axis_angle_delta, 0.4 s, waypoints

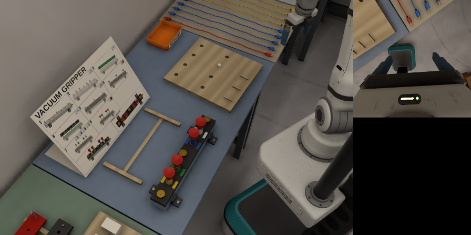R 445 -210 186, 0 0 -100, 0 -100 0, 110. Base. Camera -238 788 1177, 49 -32 -81, -54 -84 0

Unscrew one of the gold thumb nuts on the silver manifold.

position: -0.1 1.0 0.2; rotation: 0.00 0.01 -1.00 2.2
base: 0.2 0.0 0.0
